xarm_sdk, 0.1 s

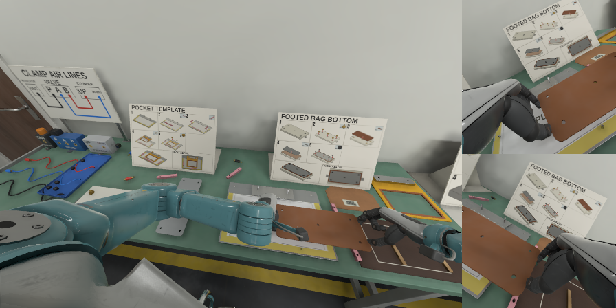R 497 -223 78, -8 29 -95, 94 33 2, 25, tips 15 19 125, 15 75 126, 6 43 75. L 407 32 77, 12 -28 -95, -94 -33 -2, 24, tips 15 -20 124, 15 -74 125, 6 -44 74. Base. Head 28 41. Camera 132 40 554, 67 36 -65, 47 -88 0
right.set_servo_cartesian([497.1, -222.6, 78.5, 178.6, -17.7, 109.8])
right.set_gripper_position(219)
right.move_thumb(15.4, 19.3, 124.6)
right.move_index(15.5, 74.7, 125.8)
right.move_middle(6.3, 43.5, 74.7)
left.set_servo_cartesian([407.3, 32.2, 77.0, -178.7, -17.8, -71.0])
left.set_gripper_position(216)
left.move_thumb(15.2, -19.6, 123.6)
left.move_index(15.2, -74.2, 125.0)
left.move_middle(5.7, -43.7, 74.1)
base.move(0.0, 0.0, 0.0)
head.move(27.9, 40.6)

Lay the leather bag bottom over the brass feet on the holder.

right.set_servo_cartesian([496.2, -219.8, 78.2, 178.5, -18.0, 109.9])
right.set_gripper_position(215)
right.move_thumb(20.3, 19.1, 123.9)
right.move_index(16.3, 74.3, 125.9)
right.move_middle(6.1, 43.5, 75.2)
left.set_servo_cartesian([408.1, 29.2, 77.9, -178.7, -18.1, -71.0])
left.set_gripper_position(170)
left.move_thumb(16.1, -24.6, 123.6)
left.move_index(16.2, -69.2, 125.0)
left.move_middle(6.7, -43.7, 72.1)
base.move(-0.4, 0.4, 0.0)
